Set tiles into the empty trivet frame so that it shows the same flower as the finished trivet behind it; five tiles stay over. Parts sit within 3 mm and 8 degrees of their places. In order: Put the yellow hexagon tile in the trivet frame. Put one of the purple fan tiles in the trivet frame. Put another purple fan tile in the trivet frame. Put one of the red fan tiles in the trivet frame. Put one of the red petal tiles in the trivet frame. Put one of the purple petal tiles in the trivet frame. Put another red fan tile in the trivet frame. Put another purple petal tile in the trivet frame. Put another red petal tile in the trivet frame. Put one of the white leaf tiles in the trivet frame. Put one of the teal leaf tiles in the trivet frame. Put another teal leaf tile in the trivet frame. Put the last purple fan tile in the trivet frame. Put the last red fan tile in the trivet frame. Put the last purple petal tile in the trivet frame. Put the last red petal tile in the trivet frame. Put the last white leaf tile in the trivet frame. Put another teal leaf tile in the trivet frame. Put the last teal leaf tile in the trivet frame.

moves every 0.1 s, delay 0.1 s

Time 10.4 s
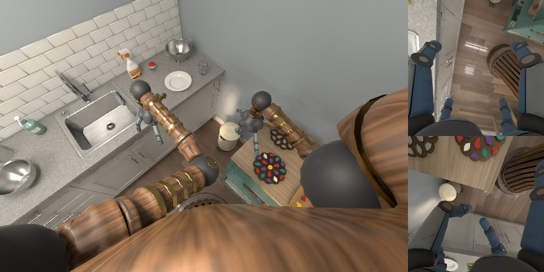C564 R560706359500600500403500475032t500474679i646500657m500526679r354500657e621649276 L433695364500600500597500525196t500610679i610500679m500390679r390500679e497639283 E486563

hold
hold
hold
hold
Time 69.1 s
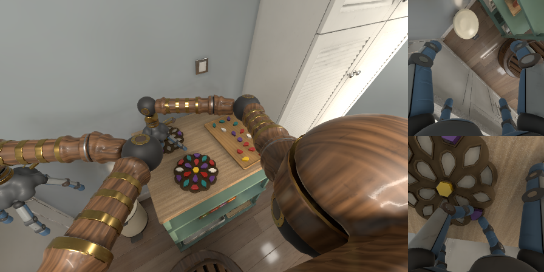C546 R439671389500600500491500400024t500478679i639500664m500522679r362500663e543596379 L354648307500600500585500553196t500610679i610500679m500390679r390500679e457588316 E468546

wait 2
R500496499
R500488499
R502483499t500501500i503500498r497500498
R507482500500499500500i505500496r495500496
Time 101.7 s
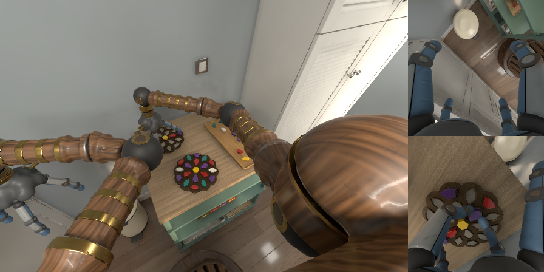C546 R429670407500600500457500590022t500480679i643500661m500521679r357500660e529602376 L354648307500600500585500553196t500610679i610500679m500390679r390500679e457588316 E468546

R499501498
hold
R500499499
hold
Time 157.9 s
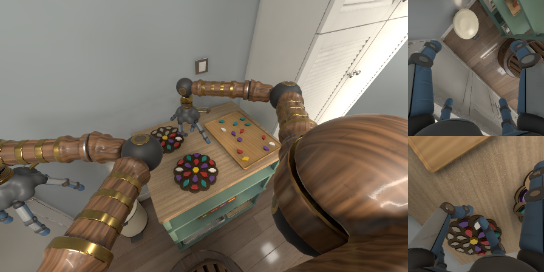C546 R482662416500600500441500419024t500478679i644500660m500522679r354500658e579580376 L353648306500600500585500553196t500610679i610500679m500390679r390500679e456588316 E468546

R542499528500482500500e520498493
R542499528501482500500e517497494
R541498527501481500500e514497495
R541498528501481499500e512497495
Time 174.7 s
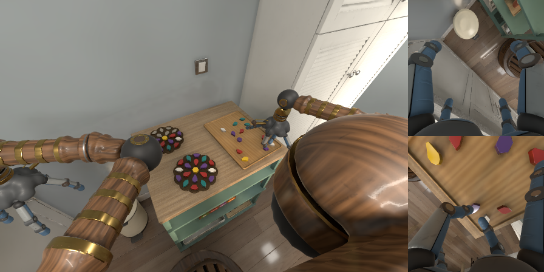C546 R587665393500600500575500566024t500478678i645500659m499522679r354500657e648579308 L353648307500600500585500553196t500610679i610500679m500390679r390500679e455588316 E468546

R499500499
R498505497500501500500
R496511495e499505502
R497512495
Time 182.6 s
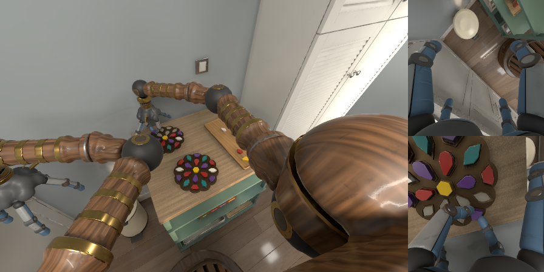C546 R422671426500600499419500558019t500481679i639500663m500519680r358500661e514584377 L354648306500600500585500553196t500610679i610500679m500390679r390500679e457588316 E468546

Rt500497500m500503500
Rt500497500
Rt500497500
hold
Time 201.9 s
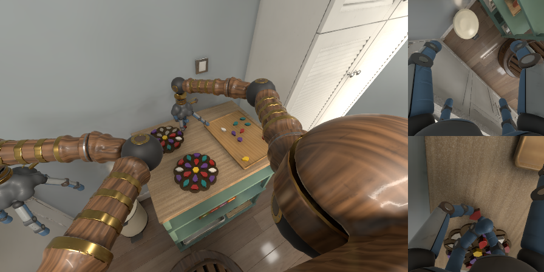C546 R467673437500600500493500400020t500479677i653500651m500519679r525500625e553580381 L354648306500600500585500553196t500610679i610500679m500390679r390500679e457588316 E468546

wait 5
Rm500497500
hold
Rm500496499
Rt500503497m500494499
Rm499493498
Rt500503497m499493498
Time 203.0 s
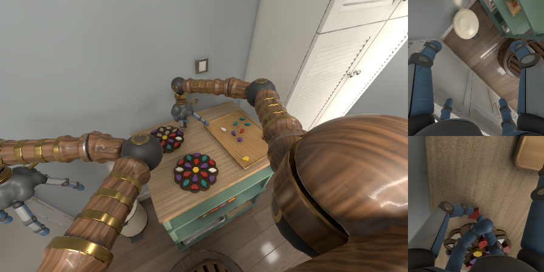C546 R467673437500600500493500400017t500479676i653500651m500515680r525500625e553580381 L354648306500600500585500553196t500610679i610500679m500390679r390500679e457588316 E468546

Rt500504496m499493496
Rm499494496
Rm500497497
hold
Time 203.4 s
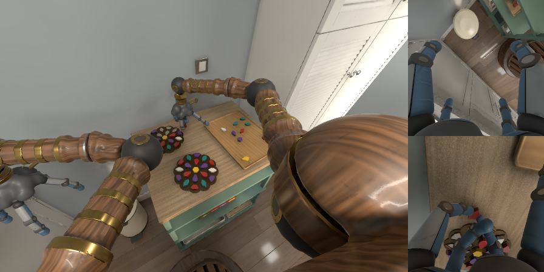C546 R467673437500600500493500400017t500480673i653500651m500516679r525500625e553580381 L354648306500600500585500553196t500610679i610500679m500390679r390500679e457588316 E468546

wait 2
Rt500492498m500506500
Rt500490500
Rt500490500m500506500
Rt500490500m500506500
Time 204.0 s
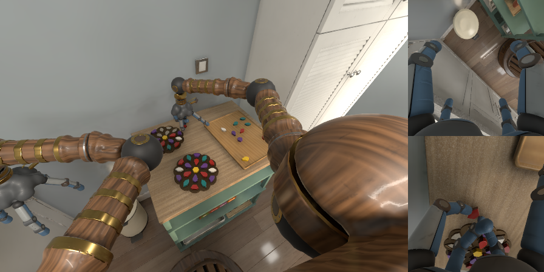C546 R467673437500600500493500400031t500471673i653500651m500521679r525500625e553580381 L354648306500600500585500553196t500610679i610500679m500390679r390500679e457588316 E468546

Rm500506500
Rt500498499m500506500
Rt500499501m500506500
Rt500493506m500506499
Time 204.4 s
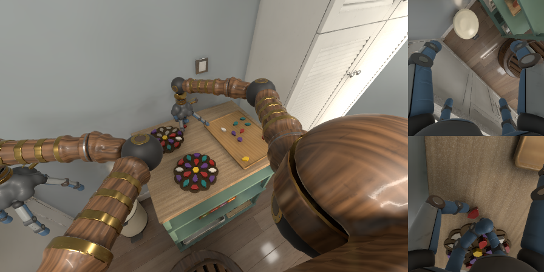C546 R467673437500600500493500400042t500466672i653500651m500528679r525500625e553580381 L354648306500600500585500553196t500610679i610500679m500390679r390500679e457588316 E468546

Rm500506499
Rt500494505m500506500
Rm500507501
Rm500508501
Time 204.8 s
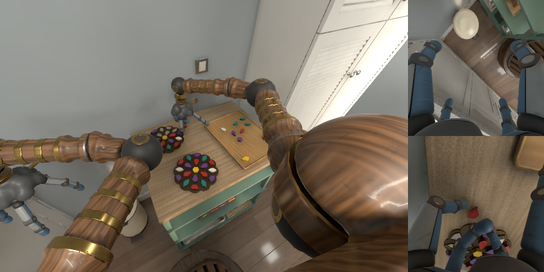C546 R467673437500600500493500400057t500458679i653500651m500535678r525500625e553580381 L354648306500600500585500553196t500610679i610500679m500390679r390500679e457588316 E468546

R500498499m500508501
R500495499m500508500
R499491498m500508500
R499487498m500508501e495494501
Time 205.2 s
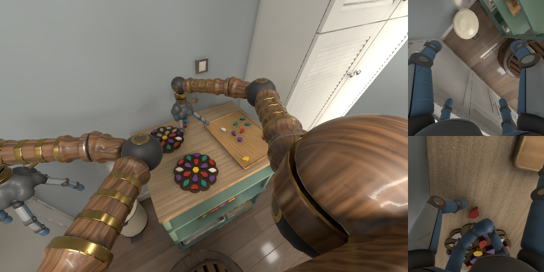C546 R467671437500600500493500400066t500458679i653500651m500543678r525500625e553580381 L354648306500600500585500553196t500610679i610500679m500390679r390500679e457588316 E468546

R500486498m500502501e496492501
R500488498m500498501
R500491499m500496500
hold
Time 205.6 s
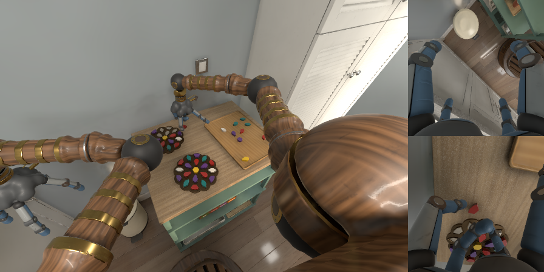C546 R467667437500600500493500400067t500458679i653500651m500544679r525500625e554577381 L354648306500600500585500553196t500610679i610500679m500390679r390500679e457588316 E468546

hold
R500499498
hold
Rt500510501m500494501
Rt500509502
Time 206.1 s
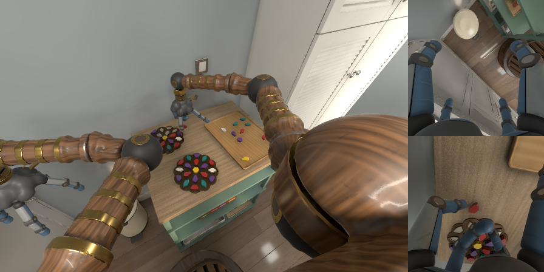C546 R467667437500600500493500400062t500460679i653500651m500542680r525500625e554577381 L354648306500600500585500553196t500610679i610500679m500390679r390500679e457588316 E468546

Rt500509502m500494501
Rt500509501m500494501
Rt500509501m500494501
Rt500509500m500494500
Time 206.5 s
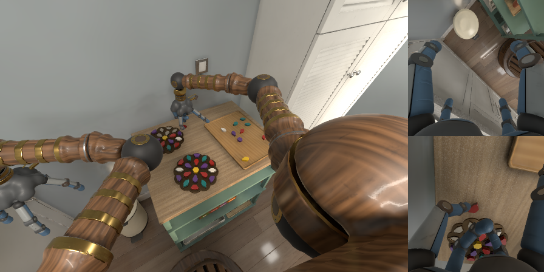C546 R467667437500600500493500400042t500472682i653500651m500534681r525500625e554577381 L354648306500600500585500553196t500610679i610500679m500390679r390500679e457588316 E468546

Rt500509500m500492499
Rt500512498m500491498
Rt500513496m500492498
Rt500514495
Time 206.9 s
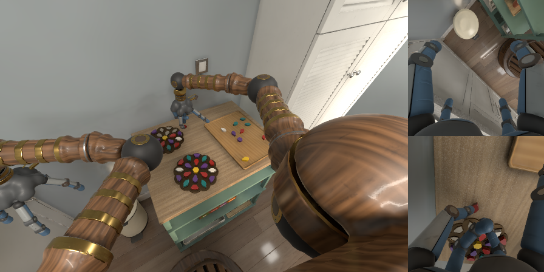C546 R467667437500600500493500400019t500486680i653500651m500525680r525500625e554577381 L354648306500600500585500553196t500610679i610500679m500390679r390500679e457588316 E468546

Rt500509496
hold
hold
Rt500490503
hold
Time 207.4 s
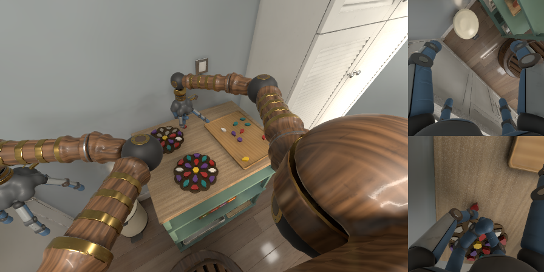C546 R467667437500600500493500400009t500495676i653500651m500523679r525500625e554577381 L354648306500600500585500553196t500610679i610500679m500390679r390500679e457588316 E468546

Rt500490503
Rt500489502
Rt500491501
Rt500495500
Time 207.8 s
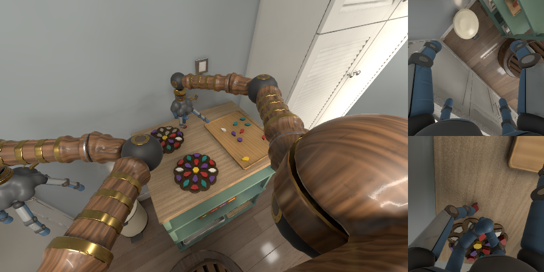C546 R467667437500600500493500400023t500480680i653500651m500523679r525500625e554577381 L354648306500600500585500553196t500610679i610500679m500390679r390500679e457588316 E468546

Rt500501498
Rt500503497
Rt500504497
Rt500502498
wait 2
R499498501500497500500t500498502i493500506r452500551
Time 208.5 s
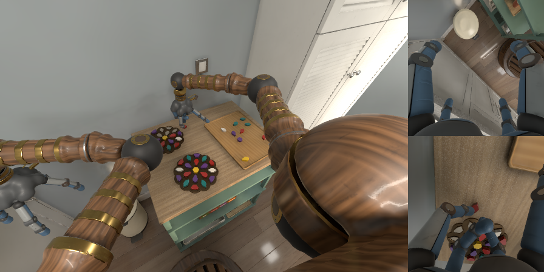C546 R467667437500600500493500400022t500481676i653500651m500523679r525500625e554577381 L354648306500600500585500553196t500610679i610500679m500390679r390500679e457588316 E468546

R499497503500493500500r374500557
R499497504500493500500i496500504r336500522
R500499503501494500500i501500499r371500485
R500499501501496500500
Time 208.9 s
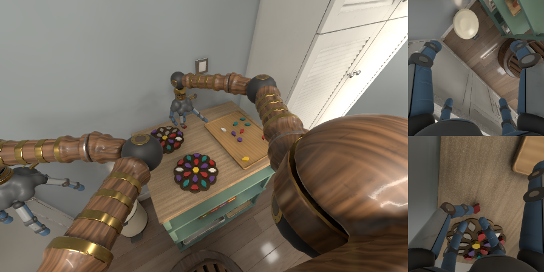C546 R467666439500600500501500400024t500479678i643500660m500523679r393500681e553577381 L354648306500600500585500553196t500610679i610500679m500390679r390500679e457588316 E468546

R500499500500498500500t500499501i503500497r481500486
R499499499500499500500r493500494
R499499499t500499500i504500496
hold
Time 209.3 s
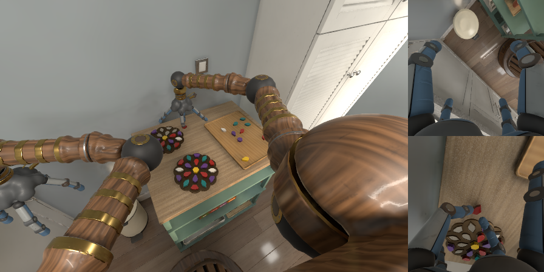C546 R467667440500600500505500400025t500478679i643500660m500523679r355500658e552577381 L354648306500600500585500553196t500610679i610500679m500390679r390500679e457588316 E468546

hold
R501505496500501500500
R501511495
R500513496500501500500
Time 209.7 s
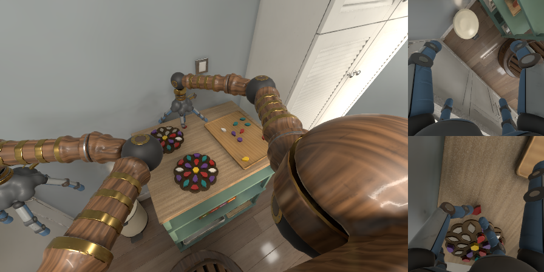C546 R467669439500600500504500400025t500478679i643500660m500523679r354500657e553579381 L354648306500600500585500553196t500610679i610500679m500390679r390500679e457588316 E468546

R499510498
R500507498
R500503498
Re493500501
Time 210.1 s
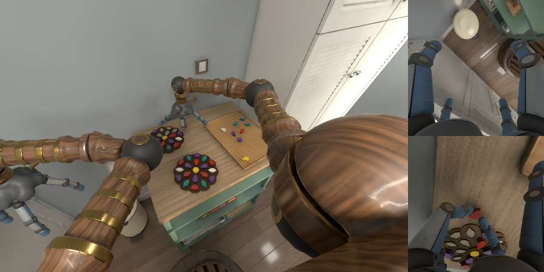C546 R467673439500600500503500400025t500478679i643500660m500523679r354500657e552581381 L354648306500600500585500553196t500610679i610500679m500390679r390500679e457588316 E468546

hold
hold
hold
Rt500502500i503500497m500497500
Rt500505500m500495500
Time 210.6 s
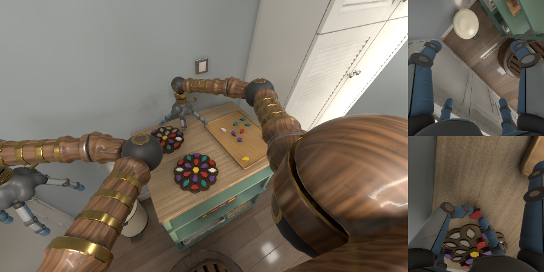C546 R467673439500600500503500400024t500478679i643500660m500522679r354500657e552580381 L354648306500600500585500553196t500610679i610500679m500390679r390500679e457588316 E468546

Rm500495500
Rt500505500i503500497m500494500
Rt500501499m500497498r501500501
Ri502500498r503500503
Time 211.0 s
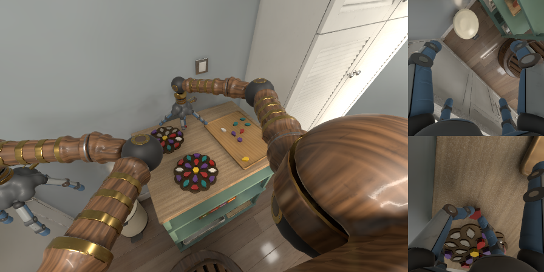C546 R467673439500600500503500400018t500482680i642500661m500519680r354500657e552580381 L354648306500600500585500553196t500610679i610500679m500390679r390500679e457588316 E468546

R500498499i501500499r505500504
R500491499i501500499r505500504
R499484498
R496481497
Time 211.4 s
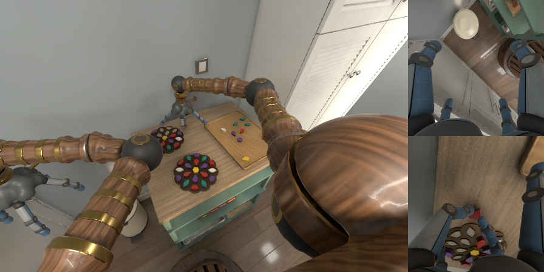C546 R467670439500600500503500400018t500481679i640500663m500519679r359500662e553579381 L354648306500600500585500553196t500610679i610500679m500390679r390500679e457588316 E468546

R490483497i502500498r501500501
R481486497
R473491496e472496501
R466497495e465499500
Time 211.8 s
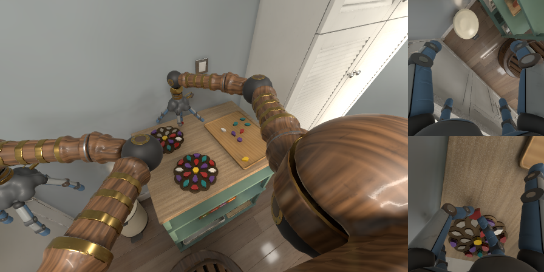C546 R460664438500600500503500400018t500481679i638500665m500519679r360500663e546576382 L353648306500600500585500553196t500610679i610500679m500390679r390500679e456588316 E468546

R462501494e459504499
R466503494
R474504495
R485502497
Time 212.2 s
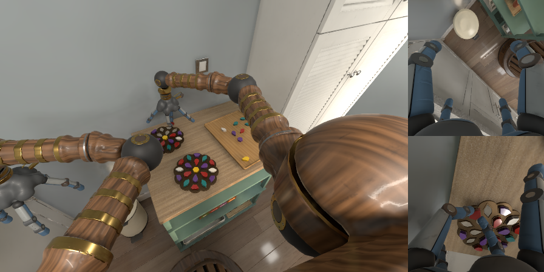C546 R446665436500600499503499400018t500481679i638500665m500519679r360500663e533577381 L354648306500600500585500553196t500610679i610500679m500390679r390500679e457588316 E468546

R493500498
Rt500502499m500499500
hold
hold
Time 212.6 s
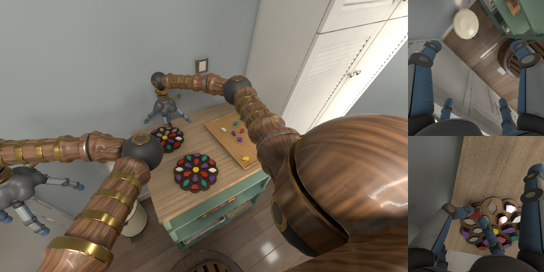C546 R444666436500600500503500400019t500481679i638500665m500519679r360500663e531577381 L354647306500600500585500553196t500610679i610500679m500390679r390500679e457588316 E468546

R499502496501501500500m500498499
R498505493501502500500
R499506494
R499505497
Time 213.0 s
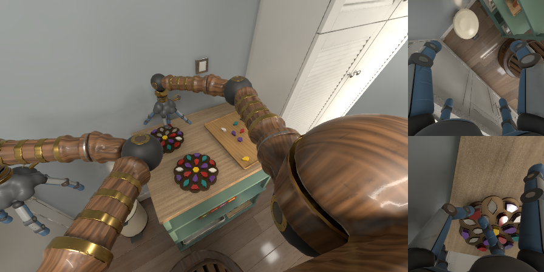C546 R443668435500600500502500400019t500481679i638500665m500519679r360500663e532579381 L354648306500600500585500553196t500610679i610500679m500390679r390500679e457588316 E468546

R500503499
R500501499
R500500498
hold
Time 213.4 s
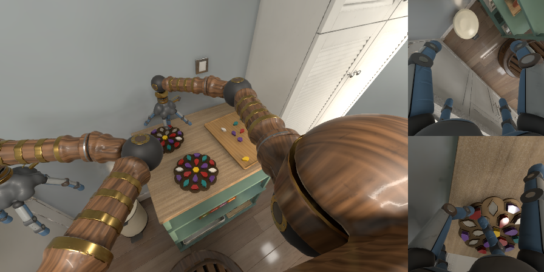C546 R443669435500600500502500400019t500481679i638500665m500519679r360500663e531579381 L354648306500600500585500553196t500610679i610500679m500390679r390500679e457588316 E468546

hold
hold
R500499499500502500500
R500500499500503500500
R500501499
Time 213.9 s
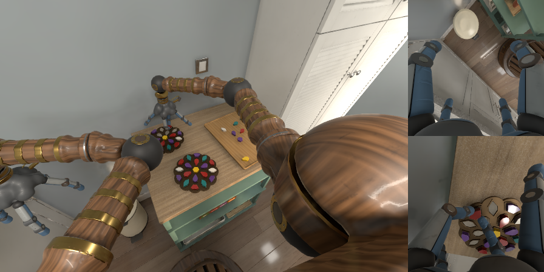C546 R443670435500600500499500400019t500481679i638500665m500519679r360500663e531580381 L354648306500600500585500553196t500610679i610500679m500390679r390500679e457588316 E468546

R500502499
hold
hold
hold
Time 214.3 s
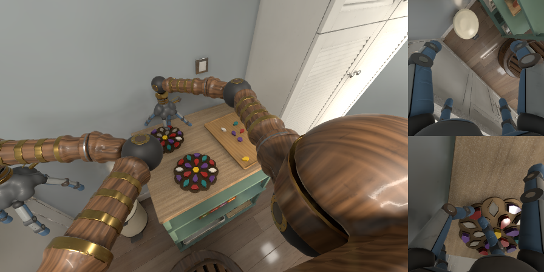C546 R443670435500600500499500400019t500481678i638500665m500519679r360500663e531580381 L354648306500600500585500553196t500610679i610500679m500390679r390500679e457588316 E468546

Rt500501500i502500498m500499500
Rt500501500i501500500m500499500
Rt500499500m500501500
Rt500498500m500502500
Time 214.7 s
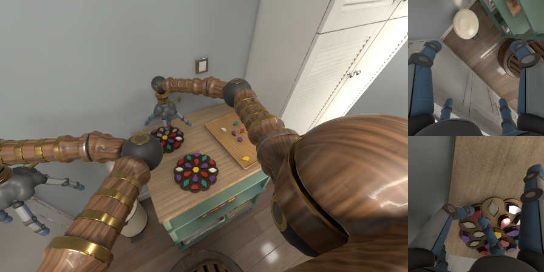C546 R443670435500600500499500400019t500481679i637500665m500520680r360500663e531580381 L354648306500600500585500553196t500610679i610500679m500390679r390500679e457588316 E468546

Rt500497500i500500501
Rt500496500i501500500m500503500
Rm500503500
hold
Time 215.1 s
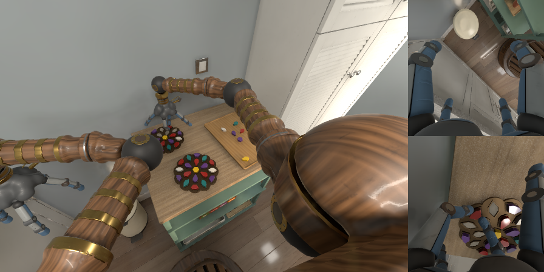C546 R443670435500600500499500400026t500477679i638500665m500522679r360500663e531580381 L354648306500600500585500553196t500610679i610500679m500390679r390500679e457588316 E468546

hold
Rm500503500
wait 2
R500495498
R500487498m500502501
R503482497500501500500i503500498m500501500r498500498e499490501
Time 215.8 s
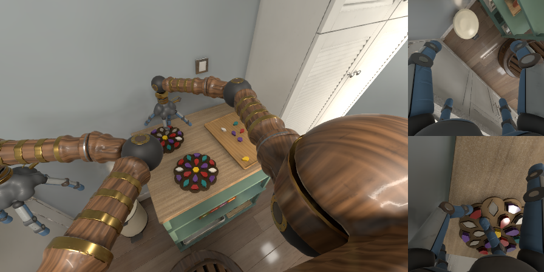C546 R443668435500600500499500400029t500476679i638500664m500525679r360500663e532579381 L354648306500600500585500553196t500610679i610500679m500390679r390500679e457588316 E468546

R508482495500503500500i505500496m500499500r496500497
R517485493500506500500i506500495r495500496
R528490490500510500500t500499500i505500496r496500497
R537494487499514500500
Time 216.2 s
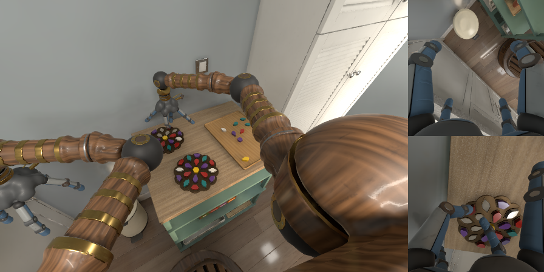C546 R451663433500600501490501401029t500476679i643500660m500525679r356500659e542575382 L354648306500600500585500553196t500610679i610500679m500390679r390500679e457588316 E468546

R545497485499517500500i502500498r498500498e544496499
R548499484499518500500i502500498
R549499484499518499500i503500497
R548499485499518499500r498500498
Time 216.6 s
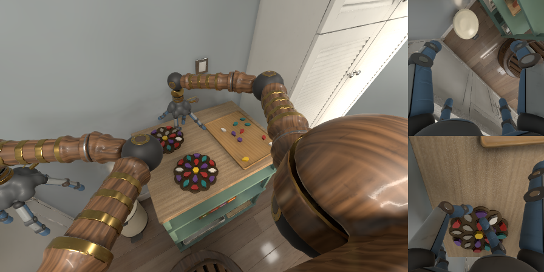C546 R471662426500600501464501407029t500476679i643500660m500524679r356500659e563574380 L354648306500600500585500553196t500610679i610500679m500390679r390500679e456588316 E468546

R547499486499519499500i504500496e543498490
R547499488499519500500r497500497e540498489
R546499490499518500500e537499488
R545499491499518499500i504500496e535498487
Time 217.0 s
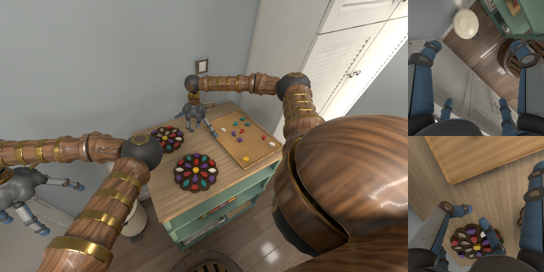C546 R491663421500600500439500421029t500476679i643500660m500524679r356500660e583573375 L353649306500600500585500553196t500610679i610500679m500390679r390500679e456588316 E468546

R544500492499518499500e533501486
R542499495500518500500e532500485
R541498497500518500500
R541499497499518499500 L500500498
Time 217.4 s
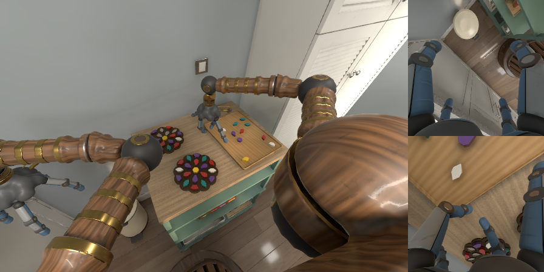C546 R510662419500600501420500441029t500476679i643500660m500524679r356500660e599571367 L353648307500600500585500553196t500610679i610500679m500390679r390500679e456588316 E468546

R541499499499518499500
R539500501500518500500e523499485
R538499502500518500500
R538499503500518499500
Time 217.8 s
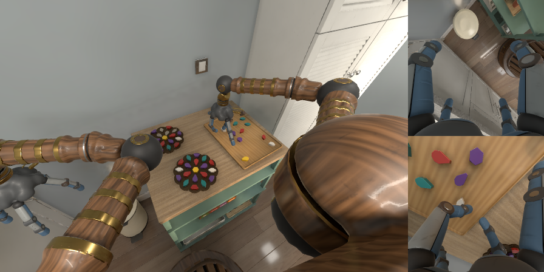C546 R527662420500600500406500465029t500476679i643500660m500524679r356500660e611570360 L353648307500600500585500553196t500610679i610500679m500390679r390500679e456588316 E468546

R538500504500518499500
R534502504500517500500e513502489
R528504503500514500500
R519504502500509500500
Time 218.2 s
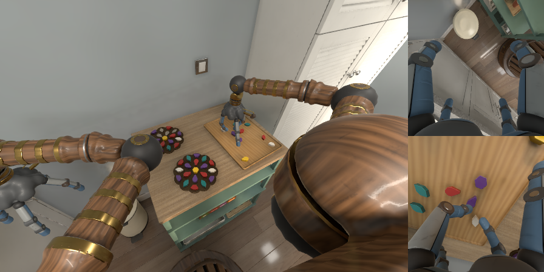C546 R542665422500600500401500490029t500476679i643500660m500524679r356500660e618572353 L353649307500600500585500553196t500610679i610500679m500390679r390500679e456589316 E468546

R510502500500505500500
R503499499500502499500
hold
hold
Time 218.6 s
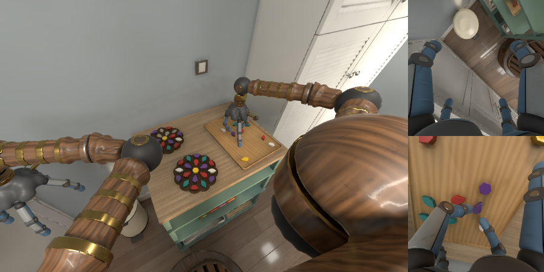C546 R545666422500600500400500494029t500476679i643500660m500524679r356500660e619573352 L353649307500600500585500553196t500610679i610500679m500390679r390500679e456589316 E468546

hold
R499505497500502500500
R499511495500503500500
R499513496
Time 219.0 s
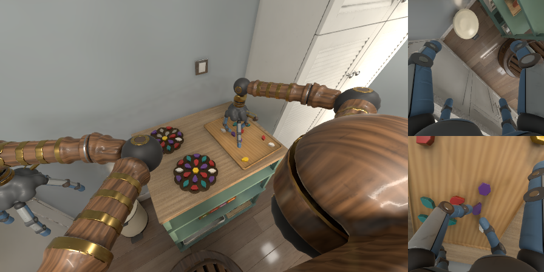C546 R545668422500600499400500497029t500476679i643500660m500524679r356500660e619575352 L353649307500600500585500553196t500610679i610500679m500390679r390500679e456589316 E468546

R500511498
R500507499
R499503499
hold
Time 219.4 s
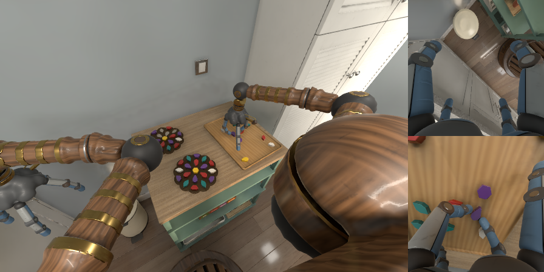C546 R545672422500600499400500497029t500476679i643500660m500524679r356500660e619577352 L353649307500600500585500553196t500610679i610500679m500390679r390500679e456589316 E468546

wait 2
Rt500505500i503500497m500495500r498500498
hold
Rt500505500m500495500
Rt500505500m500494500r497500497
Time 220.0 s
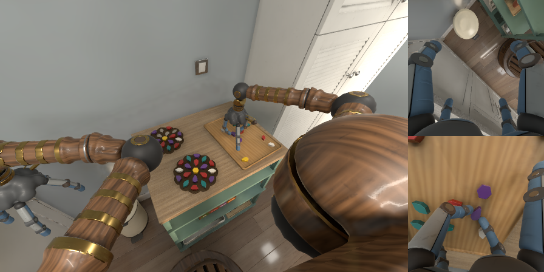C546 R545672422500600499400500497022t500479679i642500661m500521679r357500661e619577352 L353649307500600500585500553196t500610679i610500679m500390679r390500679e456589316 E468546

Rt500501499i503500498m500497498r498500498
Ri501500499r499500499
R500495498
R500487498i498500501r499500499
